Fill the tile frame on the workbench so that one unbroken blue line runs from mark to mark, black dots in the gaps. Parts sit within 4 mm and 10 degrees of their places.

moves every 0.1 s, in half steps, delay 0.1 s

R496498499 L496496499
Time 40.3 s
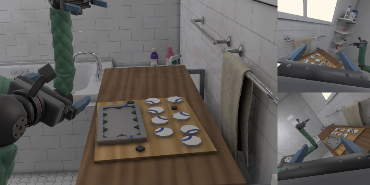C521 R453565425528510596587541471110e389667332 L453537558572511431431503428110e393650623

hold
L501498498
R499496497 L505502498502500501500e492502503
L511506500501500503500e486500509
L514510501501500503500e478498513
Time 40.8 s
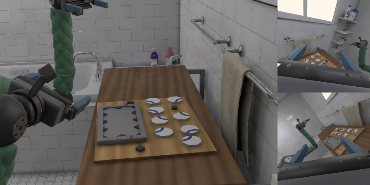C521 R454565425528510596587541471110e389667331 L455538558572512431431503428110e393650624

R496498499 L521514502502500505500e476496517
L525516503504498506500e473492520
L529522503504498506500e468492522
L533526502504498506500e465490525
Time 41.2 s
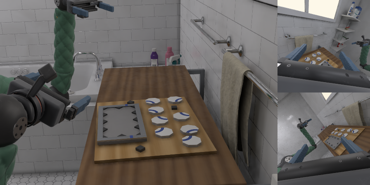C521 R453565425528510596587541471110e389667331 L460542559572516432431502428110e388649628

L539532504503498508500e461484528
L543536506503498508500e459482529
L545540507505498508500e461476530
L547546507506498511500e459468534
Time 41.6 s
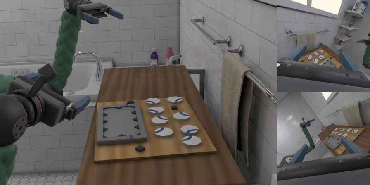C521 R453565425528510596587541471110e389667331 L469550561571522433432500427110e379646633

L548550508506498511500e459464534
L548554508506498511500e460462532
L550560509507498509500e462458531
L550564511507496509500e465454529
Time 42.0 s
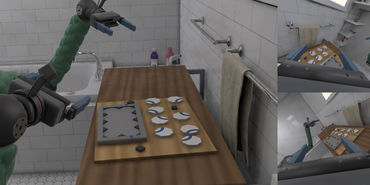C521 R453565425528510596587541471110e389667331 L481562563570531435433497426110e371638640

L547568512506496511500e468452528
L546570514508496512500e472446528
L544570515509496510500e478444524
L541572516510496508500e481442523
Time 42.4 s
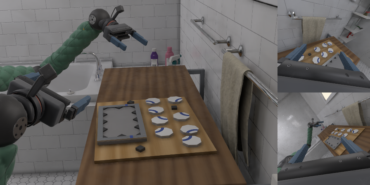C521 R453565425528510596587541471110e389667331 L492577566569540439435496424110e363629646

L537570514510498508500e486444520
L535570516510498508500e491442518
L530566516508496507500e494440515
L527570515508496507500e495444513
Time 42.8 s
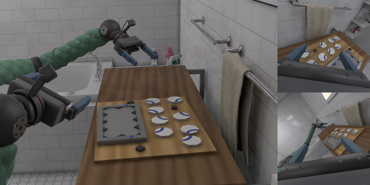C521 R453565425528510596587541471110e389667331 L500593569567548443436497423110e360618650

L523564513508498507500e500446511
L520558514508498507500e505448508
L516552513507498505500e506452507
L513546511507498505500e507460505
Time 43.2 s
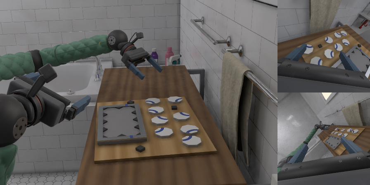C521 R453565425528510596587541471110e389667331 L506608573565554447438498422110e359610652

L509540510507498505500e509460504
L508530507e509460504
L504524506504500501500
L500514504504500501500
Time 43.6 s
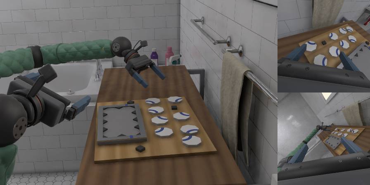C521 R453565425528510596587541471110e389667331 L509617575564558450439499421110e359604653

L499506502
hold
hold
hold
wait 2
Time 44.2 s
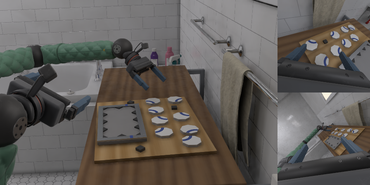C521 R453565425528510596587541471110e389667331 L509619576564559450439500421110e359603653

L494494498
L495492496
L495492496
hold
hold
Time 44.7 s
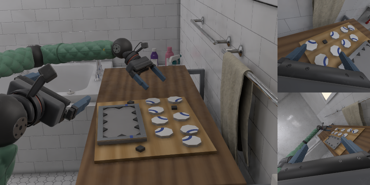C521 R453565425528510596587541471110e389667331 L509618575564559450439500421110e359604653

L494508500500500500465
L492522499
L487546499
L485562499500502500500
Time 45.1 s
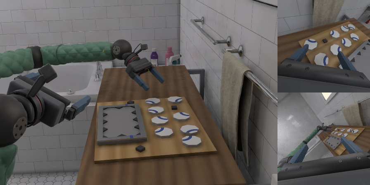C521 R453565425528510596587541471110e389667331 L508621575564559450439500421087e358605653

L487556499
L492532499
L493520497
L494518498
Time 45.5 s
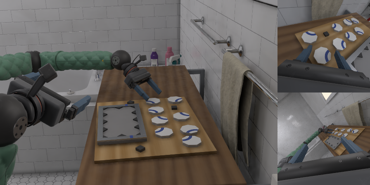C521 R453565426528510596587541471110e389667331 L506632576563559450438500421075e356611653

L496514499
L496508499e510474502
Le510474502
hold
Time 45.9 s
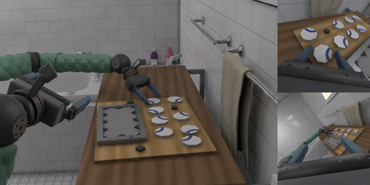C521 R453565425528510596587541471110e389667331 L506636576563559450438500421075e355611653

hold
L498496499500502500477
hold
hold
